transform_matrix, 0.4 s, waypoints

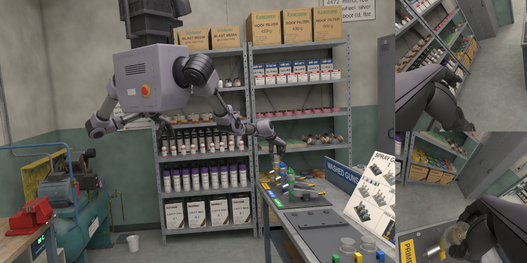R 705 -198 165, 1 0 -100, 99 -16 1, 37, tips 15 16 124, 22 68 125, 5 68 124, -12 43 56, -28 40 51. L 401 362 323, 0 0 -100, -100 0 0, 96, tips 15 12 123, 26 -105 124, 5 -106 125, -16 -106 122, -40 -102 103. Base. Camera -932 -1012 583, 76 64 -13, 64 -77 -8
right matrix: 0.164 0.986 0.007 0.705 0.987 -0.164 0.001 -0.198 0.002 0.006 -1.000 0.165; gripper: 0.037; thumb: 0.015 0.016 0.124; index: 0.022 0.068 0.125; middle: 0.005 0.068 0.124; ring: -0.012 0.043 0.056; little: -0.028 0.040 0.051
left matrix: 0.000 -1.000 0.001 0.401 -1.000 0.000 0.000 0.362 0.000 -0.001 -1.000 0.323; gripper: 0.096; thumb: 0.015 0.012 0.123; index: 0.026 -0.105 0.124; middle: 0.005 -0.106 0.125; ring: -0.016 -0.106 0.122; little: -0.040 -0.102 0.103
base: 0.000 0.000 0.000

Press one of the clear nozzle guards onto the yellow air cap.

right matrix: 0.164 0.986 0.000 0.701 0.986 -0.164 0.002 -0.196 0.002 0.000 -1.000 0.145; gripper: 0.022; thumb: 0.017 0.046 0.117; index: 0.022 0.060 0.123; middle: 0.005 0.057 0.121; ring: -0.012 0.042 0.056; little: -0.027 0.040 0.051
left matrix: 0.000 -1.000 0.000 0.401 -1.000 0.000 0.000 0.362 0.000 0.000 -1.000 0.323
